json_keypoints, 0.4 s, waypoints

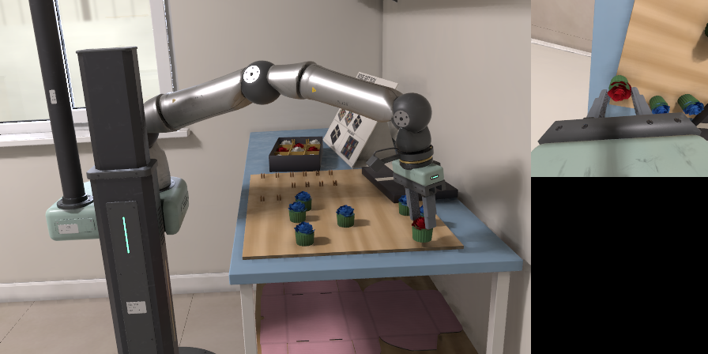R -311 -651 71, 5 -15 -99, 95 31 0, 42. Camera -1297 -344 475, 96 1 -29, -1 -100 -6
{"arm": {"points": [-316.4, -633.2, 189.3, -340.5, -660.6, 70.8, -281.2, -641.1, 70.6]}}

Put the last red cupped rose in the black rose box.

{"arm": {"points": [-255.4, -614.1, 245.7, -278.1, -641.6, 127.2, -221.1, -621.7, 127.1]}}
